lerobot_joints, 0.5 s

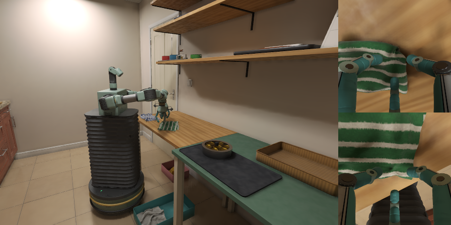R joints 103 10 -102 95 -107 94 -5, 466 21 76, 1 0 -100, -50 -87 -1, 51, tips 0 -33 147, 29 17 146, -29 17 146. L joints 87 40 -81 111 -131 120 150, 466 177 76, 1 0 -100, -50 86 -1, 50, tips 0 33 147, 28 -17 147, -29 -17 147. Torso joints 261. Base. Camera 632 -1552 546, -6 97 -24, 100 7 1
{"right_j1.pos": 103.0, "right_j2.pos": 9.7, "right_j3.pos": -102.2, "right_j4.pos": 95.5, "right_j5.pos": -107.1, "right_j6.pos": 94.3, "right_j7.pos": -5.0, "right_grip.pos": 36, "right_thumb_x.pos": 0.0, "right_thumb_y.pos": -33.2, "right_thumb_z.pos": 146.7, "right_index_x.pos": 28.9, "right_index_y.pos": 16.5, "right_index_z.pos": 146.1, "right_middle_x.pos": -29.0, "right_middle_y.pos": 16.7, "right_middle_z.pos": 146.3, "left_j1.pos": 87.5, "left_j2.pos": 39.7, "left_j3.pos": -80.9, "left_j4.pos": 110.8, "left_j5.pos": -131.2, "left_j6.pos": 120.4, "left_j7.pos": 150.1, "left_grip.pos": 35, "left_thumb_x.pos": 0.0, "left_thumb_y.pos": 33.0, "left_thumb_z.pos": 146.6, "left_index_x.pos": 28.5, "left_index_y.pos": -16.8, "left_index_z.pos": 146.6, "left_middle_x.pos": -28.9, "left_middle_y.pos": -16.7, "left_middle_z.pos": 146.9, "t1.pos": 260.9, "forward.pos": 0.0, "left.pos": 0.0, "turn_left.pos": 0.0}

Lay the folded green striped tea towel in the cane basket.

{"right_j1.pos": 107.7, "right_j2.pos": 9.7, "right_j3.pos": -100.4, "right_j4.pos": 94.0, "right_j5.pos": -103.5, "right_j6.pos": 98.0, "right_j7.pos": -8.5, "right_grip.pos": 36, "right_thumb_x.pos": 0.0, "right_thumb_y.pos": -33.1, "right_thumb_z.pos": 146.5, "right_index_x.pos": 28.8, "right_index_y.pos": 16.3, "right_index_z.pos": 146.1, "right_middle_x.pos": -28.8, "right_middle_y.pos": 16.5, "right_middle_z.pos": 146.2, "left_j1.pos": 93.3, "left_j2.pos": 39.1, "left_j3.pos": -80.1, "left_j4.pos": 109.3, "left_j5.pos": -128.0, "left_j6.pos": 124.8, "left_j7.pos": 147.3, "left_grip.pos": 35, "left_thumb_x.pos": 0.0, "left_thumb_y.pos": 32.9, "left_thumb_z.pos": 147.3, "left_index_x.pos": 29.2, "left_index_y.pos": -16.9, "left_index_z.pos": 146.5, "left_middle_x.pos": -28.8, "left_middle_y.pos": -16.7, "left_middle_z.pos": 146.9, "t1.pos": 260.8, "forward.pos": -0.1, "left.pos": 0.0, "turn_left.pos": 0.0}
